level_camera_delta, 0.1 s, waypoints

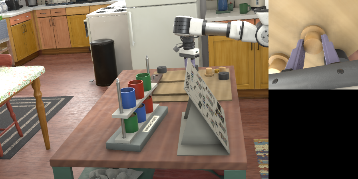R 257 599 2071, 0 100 -1, -64 0 77, 32. Base. Camera 1501, -3 31 95, 99 10 0

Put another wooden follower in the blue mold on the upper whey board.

R499481496500500500498 B500500500
